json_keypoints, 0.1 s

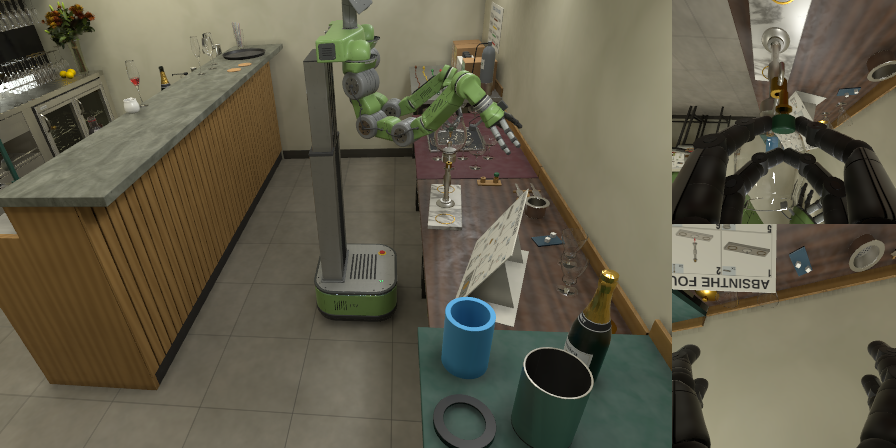R 619 -507 436, 68 -18 -71, 26 97 0, 126, tips 19 -87 139, 18 87 139, -18 87 138, -18 -87 138. L 462 -88 337, 3 -74 -68, 100 3 2, 18, tips 18 16 146, 18 -18 146, -18 -5 146, -18 5 146. Base. Camera 211 -1961 1022, -13 84 -53, 99 11 -7
{"right": {"points": [536.7, -485.7, 521.2, 599.8, -578.0, 436.1, 637.5, -436.8, 436.4], "thumb": [18.9, -87.3, 138.8], "index": [18.4, 87.2, 138.5], "middle": [-18.4, 87.1, 138.1], "ring": [-18.4, -87.3, 138.3]}, "left": {"points": [457.8, 0.1, 418.4, 480.7, -87.7, 337.6, 442.6, -88.8, 337.0], "thumb": [18.4, 16.3, 146.4], "index": [18.4, -17.9, 146.0], "middle": [-18.4, -5.5, 145.5], "ring": [-18.4, 5.4, 145.5]}, "base": [0.0, 0.0, 0.000]}

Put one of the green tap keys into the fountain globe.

{"right": {"points": [537.2, -485.5, 521.0, 600.3, -577.8, 435.9, 638.0, -436.6, 436.2], "thumb": [18.9, -87.9, 138.4], "index": [18.4, 87.2, 138.4], "middle": [-18.4, 86.8, 138.1], "ring": [-18.4, -87.3, 138.2]}, "left": {"points": [455.0, -3.6, 417.8, 467.3, -92.1, 336.8, 444.1, -91.9, 336.4], "thumb": [18.4, 4.6, 141.6], "index": [18.4, -1.6, 140.1], "middle": [-18.4, 9.2, 138.3], "ring": [-18.4, -9.2, 138.3]}, "base": [0.0, 0.1, 0.000]}
